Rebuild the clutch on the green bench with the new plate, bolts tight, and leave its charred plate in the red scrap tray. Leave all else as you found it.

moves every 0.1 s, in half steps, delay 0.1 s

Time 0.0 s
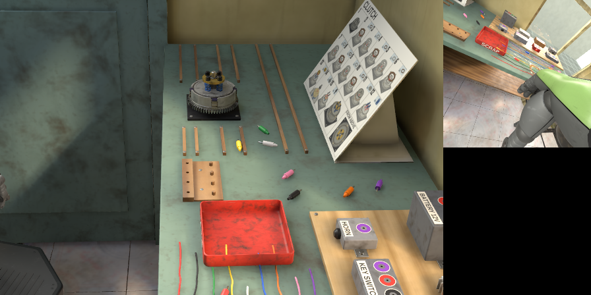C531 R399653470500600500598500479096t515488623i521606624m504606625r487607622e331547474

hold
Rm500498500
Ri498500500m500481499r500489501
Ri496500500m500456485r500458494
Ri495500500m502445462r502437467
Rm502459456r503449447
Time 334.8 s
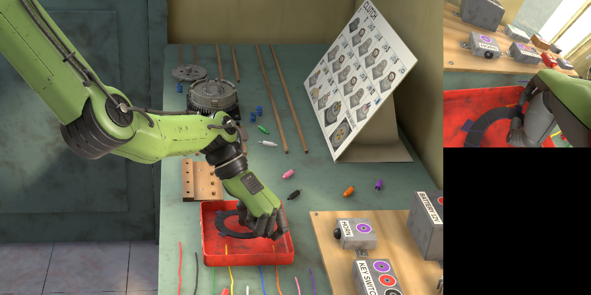C531 R524692492503600496576495435013t517527607i517566607m506545563r490543555e457612460

R500524500504500502500
R500514500
R500510500501500502500
R500506500
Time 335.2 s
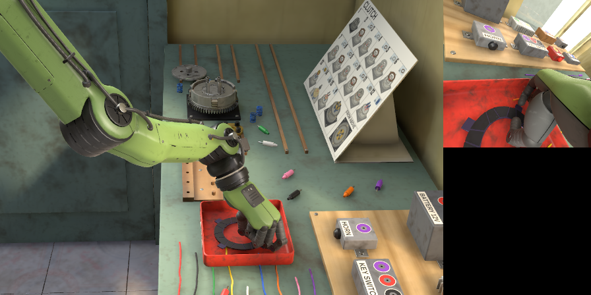C531 R524697492501600499576498435013t517527607i517566608m506545563r490543555e456614464

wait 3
Rt500504498i501496498
Rt499500500i500499500
Rt500498500i500502500
Rt500497501i500503500
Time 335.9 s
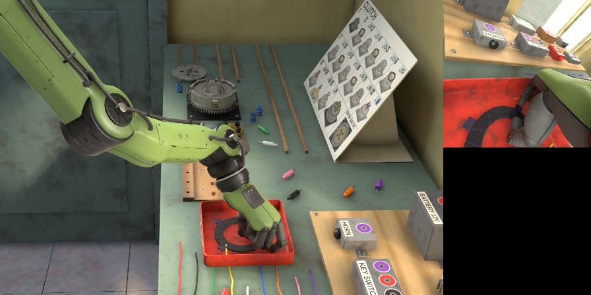C531 R524698492501600499576499435014t516527606i517567608m506545563r490543555e456614464

Rt500495500i500505500m500500501r500500501
Rt500493500i499507500m500499505r500498505
Rm500499506r500499505
Rm500500506r500499505
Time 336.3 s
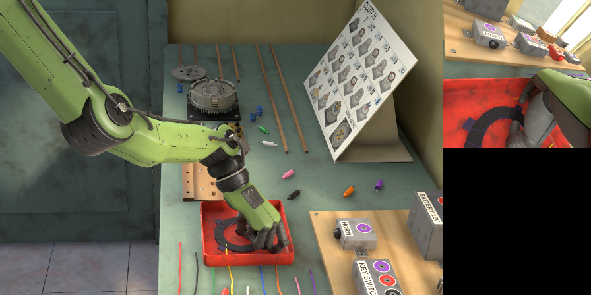C531 R524698492501600499576499435024t516520607i517574608m506544567r490542559e456614464

Rm500500506r500499505
Rm500499505r500499505
Rr500499504
Rm500500502
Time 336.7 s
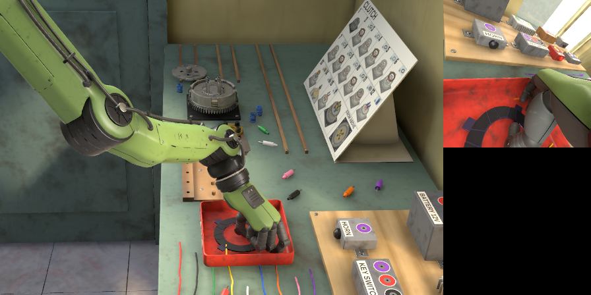C531 R524698492501600499576499435025t516519607i516575608m506544573r490541565e456614464

Rm500500501
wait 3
R500496500
R500492500
R500486500499500498500
R498478501498500497500
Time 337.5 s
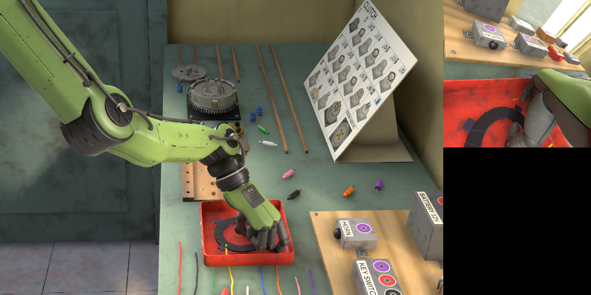C531 R524697492501600499576498435025t516519607i516575608m506544574r490540566e456614464

R498460501495500496500
R500438500493500493500
R500428500492500491500
R498428501492500491500
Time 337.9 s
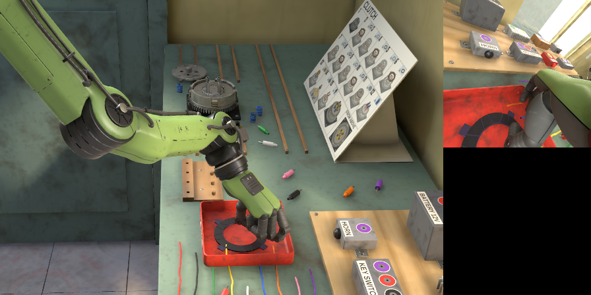C531 R524687492506600495576492435025t516519607i516575608m506544574r490540566e458611457

R498440501493500493500
R500454500495500493500
R500472500
R500486500499500498500
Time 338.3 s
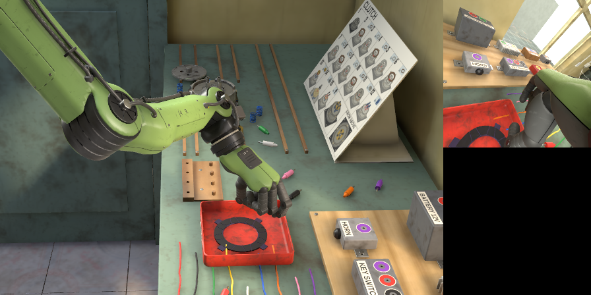C531 R524677492511599491575486436025t516519607i516575608m506544574r490540566e460608454

hold
hold
hold
B500500497
B500500487
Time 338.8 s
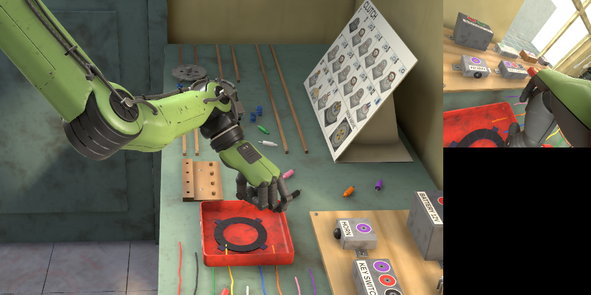C531 R524675492511599490575485436025t516519607i516575608m506544574r490540566e460608454

B500500473
R501500497 B500500457
B500500445
R499500496500502500500 B500500435
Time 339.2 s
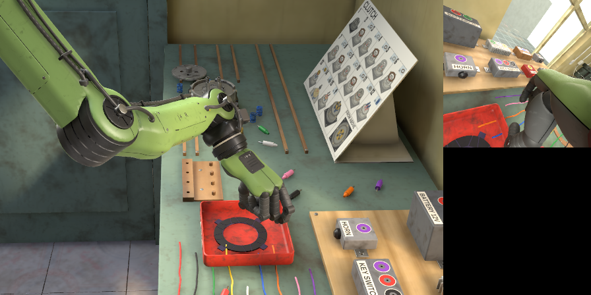C531 R525675481511599489571485431025t516519607i516575608m506544574r490540566e459608447

B500500428
B500500424
R499500498 B500500422
B500500423
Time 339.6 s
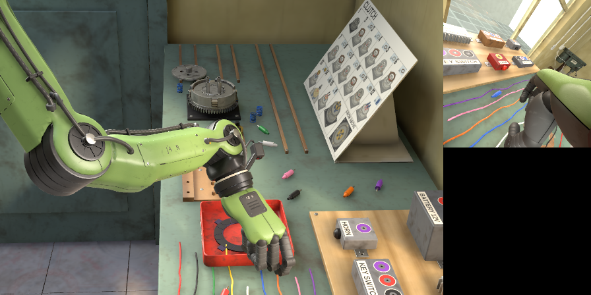C531 R523675448508599487555485418025t516519607i516575608m506544574r490540566e451608428

B500500427
B500500435
R499498503 B500500445
B500500457
